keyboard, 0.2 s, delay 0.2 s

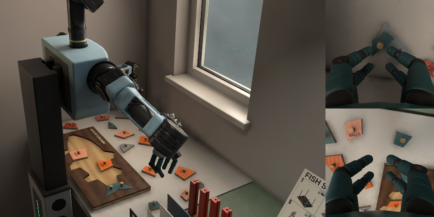R 30 925 1317, 0 100 0, -76 0 -65, 23, tips 19 -20 131, 19 20 131, -19 20 131, -19 -20 131. L -143 987 2030, 0 100 0, -73 0 -68, 23, tips 19 20 131, 19 -20 131, -19 -20 131, -19 20 131. Base. Camera 1872, 1 44 90, 100 -3 0

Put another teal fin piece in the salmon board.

R> x1 L> f6 x9 thumb 0 -5 0 index 0 4 0 middle 0 4 0 ring 0 -6 0
